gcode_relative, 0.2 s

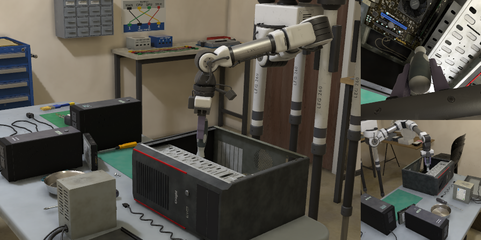R 740 135 231, 8 -1 -100, 74 68 5, 31. Base. Camera 1837 1256 731, -64 -71 -28, -75 67 1

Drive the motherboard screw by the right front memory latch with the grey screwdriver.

G91 G1 X0.4 Y0.2 Z-4.3 A0.5 B0.0 C-7.0 S21.6
